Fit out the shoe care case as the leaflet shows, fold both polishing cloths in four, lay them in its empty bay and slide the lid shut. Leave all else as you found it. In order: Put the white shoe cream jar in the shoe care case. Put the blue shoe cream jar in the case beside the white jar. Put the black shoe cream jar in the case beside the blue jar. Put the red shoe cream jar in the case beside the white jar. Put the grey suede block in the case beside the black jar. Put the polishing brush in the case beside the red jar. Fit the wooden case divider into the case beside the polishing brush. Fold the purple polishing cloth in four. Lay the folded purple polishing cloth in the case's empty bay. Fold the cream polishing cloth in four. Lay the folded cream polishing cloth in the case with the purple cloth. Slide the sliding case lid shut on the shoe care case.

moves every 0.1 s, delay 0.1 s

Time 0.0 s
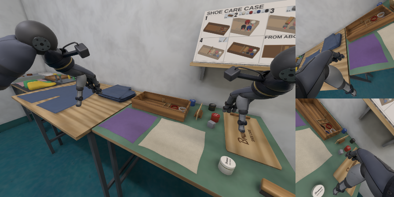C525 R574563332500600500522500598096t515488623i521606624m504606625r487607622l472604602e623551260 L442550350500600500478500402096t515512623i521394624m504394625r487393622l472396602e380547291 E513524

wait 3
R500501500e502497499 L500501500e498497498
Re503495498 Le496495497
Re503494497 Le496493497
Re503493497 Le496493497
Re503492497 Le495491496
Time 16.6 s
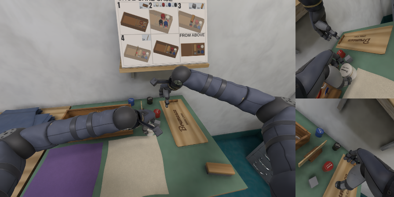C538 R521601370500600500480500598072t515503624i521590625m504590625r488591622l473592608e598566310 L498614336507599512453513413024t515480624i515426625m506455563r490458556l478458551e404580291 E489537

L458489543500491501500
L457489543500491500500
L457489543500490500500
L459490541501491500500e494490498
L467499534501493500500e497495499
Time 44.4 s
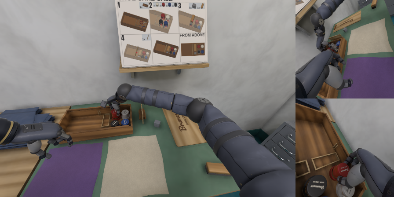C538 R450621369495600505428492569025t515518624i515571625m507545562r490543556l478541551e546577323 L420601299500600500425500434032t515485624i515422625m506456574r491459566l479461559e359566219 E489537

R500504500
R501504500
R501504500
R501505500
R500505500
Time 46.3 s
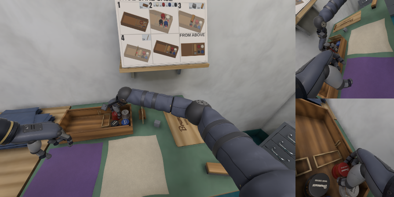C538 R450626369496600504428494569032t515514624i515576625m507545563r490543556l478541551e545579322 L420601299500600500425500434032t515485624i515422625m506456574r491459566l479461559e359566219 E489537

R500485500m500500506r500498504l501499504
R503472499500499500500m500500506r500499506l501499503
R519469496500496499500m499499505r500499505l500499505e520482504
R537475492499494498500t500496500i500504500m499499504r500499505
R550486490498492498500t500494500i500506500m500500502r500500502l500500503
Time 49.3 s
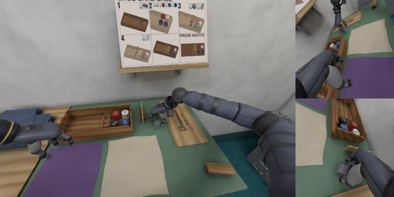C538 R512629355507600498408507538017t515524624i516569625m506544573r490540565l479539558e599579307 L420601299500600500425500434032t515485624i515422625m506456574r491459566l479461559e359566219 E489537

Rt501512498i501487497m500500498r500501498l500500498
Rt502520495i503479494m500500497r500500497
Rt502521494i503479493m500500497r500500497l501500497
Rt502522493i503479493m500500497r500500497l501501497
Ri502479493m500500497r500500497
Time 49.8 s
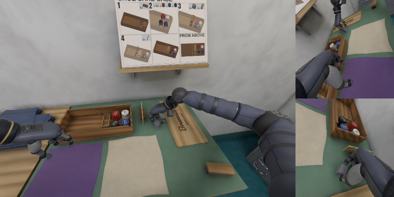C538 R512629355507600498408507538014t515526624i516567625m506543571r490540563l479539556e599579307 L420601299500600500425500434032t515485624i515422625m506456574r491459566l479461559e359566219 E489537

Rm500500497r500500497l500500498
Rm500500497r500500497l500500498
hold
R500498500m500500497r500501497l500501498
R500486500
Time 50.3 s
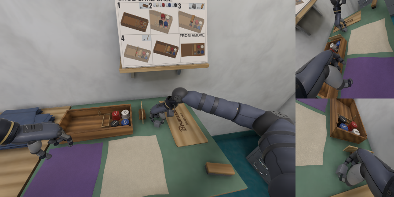C538 R512629355507600498408507538014t516527624i515567625m506543566r490540559l479540553e599579307 L420601299500600500425500434032t515485624i515422625m506456574r491459566l479461559e359566219 E489537

R498472499e500487503
R485463497500497500500t501520494m500501498r500501499l500501499e490484510
R470463494500493500500e479486516
R455471493500489500500e467490521
R447481491500487500500m500501499r499501499e460493522
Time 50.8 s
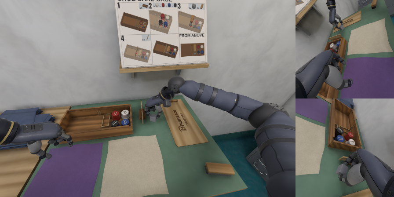C538 R503614353507600498405507532014t515527624i515567625m506544563r490542556l478541551e595573311 L420601300500600500425500434032t515485624i515422625m506456574r491459566l479461559e359567219 E489537

R443487490500487501500e454497521
R443489490500487501500e450496519
R442493489500487501500e447497516
R442498489500486501500e446498512
R442504489500486501500
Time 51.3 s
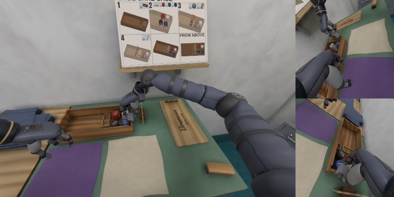C538 R473608348506600499400506508014t515527624i515567625m506545562r490542556l478542551e571570322 L420601299500600500425500434032t515485624i515422625m506456574r491459566l479461559e359566219 E489537

R443507490500487501500
R445510489501488501500
R448510490501488501500
R460515492500491500500
R474520495500494500500
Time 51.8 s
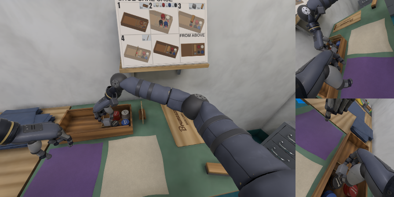C538 R444612343506600501401506484014t515527624i515567625m506545562r490542556l478542551e541572323 L420601299500600500425500434032t515485624i515422625m506456574r491459566l479461559e359566219 E489537

R489524498
R497524500
R501516501e502507499
Re501499501
hold
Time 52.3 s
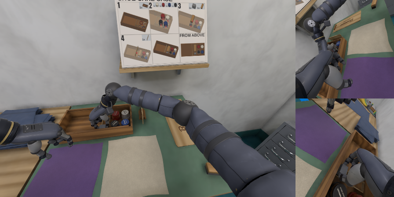C538 R439623342506600501402506481014t515527624i515567625m506545562r490542556l478542551e533578320 L420601299500600500425500434032t515485624i515422625m506456574r491459566l479461559e359566219 E489537

hold
hold
R499500501498500498500
R498500502495500495500
R497499503493500492500e476489494
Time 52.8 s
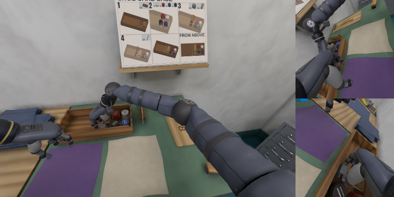C538 R439623342508600499402507481014t515527624i515567625m506545562r490542556l478542551e532577320 L420601299500600500425500434032t515485624i515422625m506456574r491459566l479461559e359566219 E489537

R496499503492500491500
R497499503493500492500
R498499502494500494500
R499500502497500496500
R500503500t500520494i504478493r500501500
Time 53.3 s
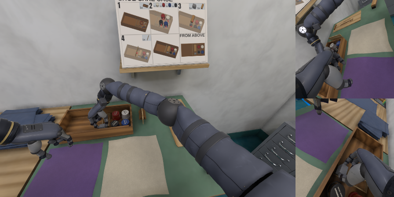C538 R438622343521597486404518479014t515527624i515567625m506545562r490542556l478542551e518572316 L420601299500600500425500434032t515485624i515422625m506456574r491459566l479461559e359566219 E489537

R500504500
R500503500
R499501501
R498501501
R498500501
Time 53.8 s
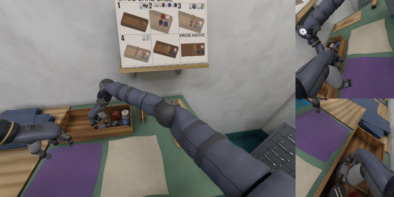C538 R438624344522597486404519479014t513527624i516567625m506545562r490543556l478542551e516573315 L420601299500600500425500434032t515485624i515422625m506456574r491459566l479461559e359566219 E489537

R498501501500500501500t504521494
R500502500503500504500e514501507
R502504498506500507500
R505505497508500508500
R505505496507500508500i502480493
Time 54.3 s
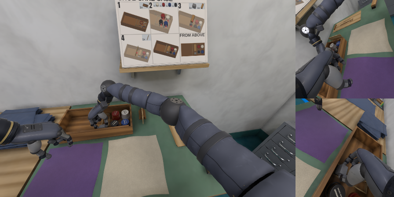C538 R438624344515599492403513480015t514526624i516566625m506545562r490543556l478542551e521573317 L420601299500600500425500434032t515485624i515422625m506456574r491459566l479461559e359566219 E489537

R504507496506500507500
R504508496505500506500
R500500500500500500500
hold
hold
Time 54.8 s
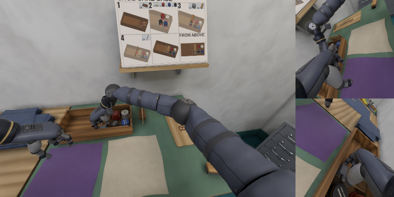C538 R438625343507600499402507481015t515526624i515566625m506545562r490543556l478542551e531576320 L420601299500600500425500434032t515485624i515422625m506456574r491459566l479461559e359566219 E489537

hold
hold
hold
R500495501
R499490500
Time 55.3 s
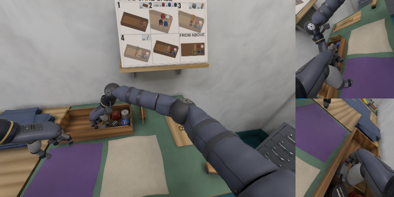C538 R438625343508600499402507481015t515526624i515566625m506545562r490543556l478542551e530575320 L420601299500600500425500434032t515485624i515422625m506456574r491459566l479461559e359566219 E489537

R500491500
hold
hold
hold
R499500500498500498500
R498499500496500494500
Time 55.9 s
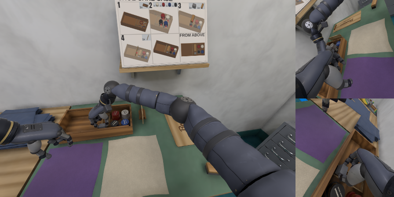C538 R438622343508600499402507481015t515526624i515566625m506545562r490543556l478542551e530574320 L420601299500600500425500434032t515485624i515422625m506456574r491459566l479461559e359566219 E489537

R497499500494500491500
R497500500494500490500
R498501500495500493500
R500502500
R501503500
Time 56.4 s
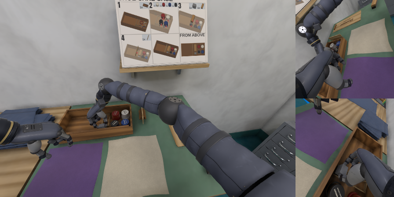C538 R438622343521597489404518480015t515526624i515566625m506545562r490543556l478542551e518571316 L420601299500600500425500434032t515485624i515422625m506456574r491459566l479461559e360566219 E489537

R501503500
R500502501
R498501502
R497501501
R498501501
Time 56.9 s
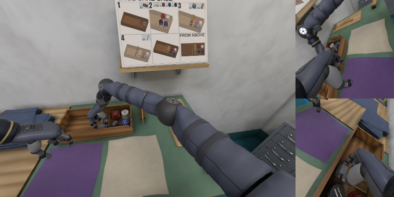C538 R438623344521597489404519480015t515526624i515566625m506545562r490543556l478542551e517572316 L420601299500600500425500434032t515485624i515422625m506456574r491459566l479461559e359566219 E489537

R500502501502500501500
R502503499505500505500
R504504497508500508500
R505505496508500509500
R504505497506500508500e525505509
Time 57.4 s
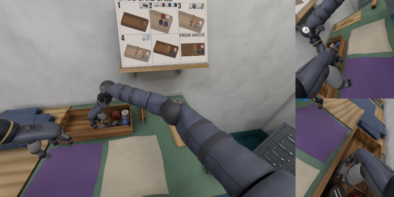C538 R437625344515599496403514481015t515526624i515566625m506545562r490543556l478542551e523574318 L420601300500600500425501434032t515485624i515422625m506456574r491459566l479461559e359566219 E489537

R503505497505500506500
R503504497504500505500
R502502498
R501500500501500501500
hold
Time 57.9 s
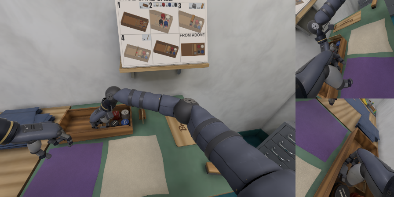C538 R439627342505600504402506482015t515526624i515566625m506545562r490543556l478542551e533576321 L420601299500600500425500434032t515485624i515422625m506456574r491459566l479461559e359566219 E489537

hold
Rt501511497i502490497
Rt500501500i500500501
Rt500498500i500501500
Rt500497500i500502500
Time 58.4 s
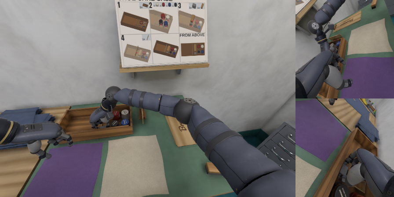C538 R439627343505600505402506482017t515525624i515568626m506545562r490543556l478542551e534576321 L420601299500600500425500434032t515485624i515422625m506456574r491459566l479461559e359566219 E489537

R500501500t500497500i500503500
Ri500502500
Ri500502500m500500501r500499501l500500501
Rt500499500m500499505r500498503
Ri500502500m500498507r500499503l501498505
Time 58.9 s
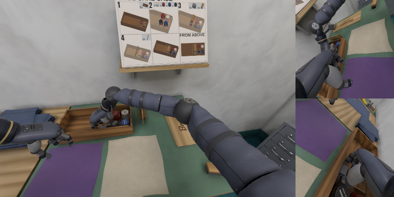C538 R439627343505600505402506482022t515521624i515571625m506545563r490542557l478542552e534576321 L420601299500600500425500434032t515485624i515422625m506456574r491459566l479461559e359566219 E489537

Rm500498508r500499506l500499503
R500491500m500500506r500499505l501498506
R500476500m500500502r500500504
R510467499501505499500m500500502r500500502
R526468497503513499500m500500502r500500502
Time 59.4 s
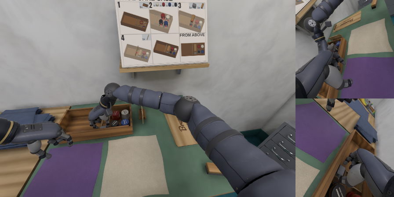C538 R439620342505600505402506482022t515521624i515573625m506543572r490541564l479539558e534574321 L420601299500600500425500434032t515485624i515422625m506456574r491459566l479461559e359566219 E489537

R543475496504520498500l500500501e552475508
R553484496505524498500e557474505
R556491495506527497500
R556493494506528497500
R556494494506528497500r500499501
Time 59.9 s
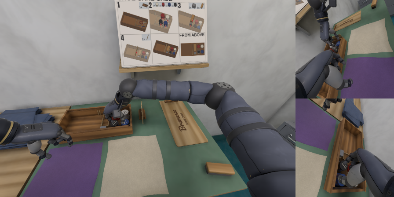C538 R463611340512599511403509523022t515521624i515573625m506543574r490541565l478539560e558561324 L420601299500600500425500434032t515485624i515422625m506456574r491459566l479461559e359566219 E489537

R556496495505528497500
R556500495505528497500
R556506496506528497500
R556511496506528497500e530500489
R556512496506528497500e528499488
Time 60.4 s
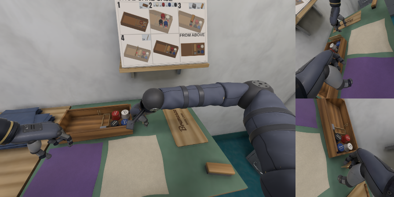C538 R494611338522597513427507569022t515521624i515573625m506543574r490540566l478539560e580557319 L420601299500600500425501434032t515485624i515422625m506456574r491459566l479461559e359566219 E489537

R555512496506527496500
R553512496505526496500
R545511497504523497500
R535509497504518497500
R523505498503511498500
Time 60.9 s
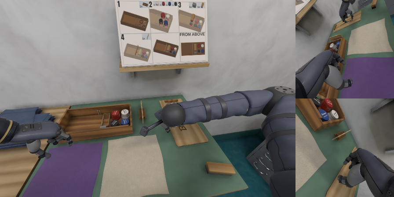C538 R521616336531595510465501594022t515521624i515573625m506543574r490540566l478539560e594559313 L420600299500600500425500434032t515485624i515422625m506456574r491459566l479461559e359566219 E489537

R510503499501505499500
hold
hold
hold
Rt500499500i500502500m500500501
Rt500492501i501510501m499500509
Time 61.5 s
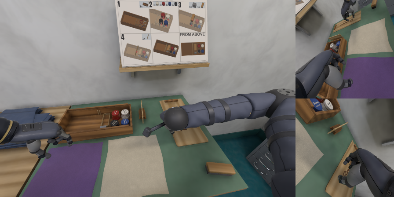C538 R525617335533594510472500596022t515521624i515573625m506543574r490540566l478539560e597560311 L420600299500600500425500434032t515485624i515422625m506456574r491459566l479461559e359566219 E489537

Rt500481502i503520502m498513534
Rt501475500i506526499m498541547
Rt501475497m499555539
Ri506513497m502545516
Rt500492498m502527502
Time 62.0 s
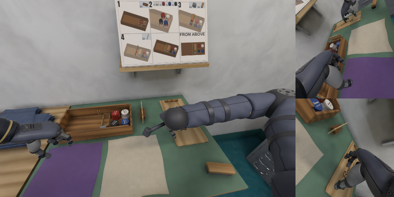C538 R525617335533594510472500596078t515496625i520600626m504579623r490540566l478539560e596560311 L420600299500600500425500434032t515485624i515422625m506456574r491459566l479461559e359566219 E489537

Rm502512499
hold
Rm500502500
hold
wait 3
B498500496
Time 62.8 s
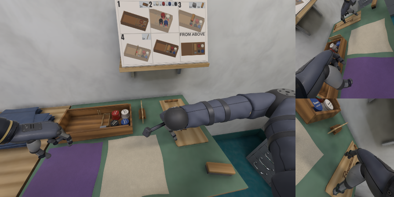C538 R525617335533594510472500596096t515488623i524606624m506606625r490540566l478539560e596560311 L420600299500600500425500434032t515485624i515422625m506456574r491459566l479461559e359566219 E489537

B493500484
B485500467
R502499499 L502499499 B478501450
R503499498 B472502438
R503499499500501500500 L502499499 B470502432
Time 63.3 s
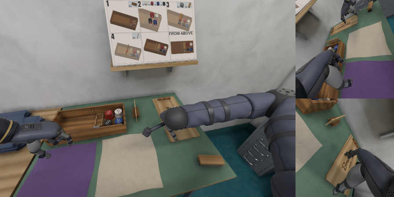C538 R525617335533594509472500596096t515488623i524606624m506606625r490540566l478539560e597560311 L421600299501600500425501434032t515485624i515422625m506456574r491459566l479461559e360566219 E489537

B469502434
B471502438
B475501446
R499500500 B482501460
B489500476
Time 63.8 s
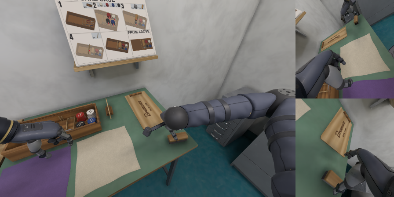C538 R525617336533594509473500596096t515488623i524606624m506606625r490540566l478539560e596560312 L421600300500600500425500434032t515485624i515422625m506456574r491459566l479461559e359567220 E489537

R498501501 L498501501
R497500501
R498500501500499500500
hold
hold
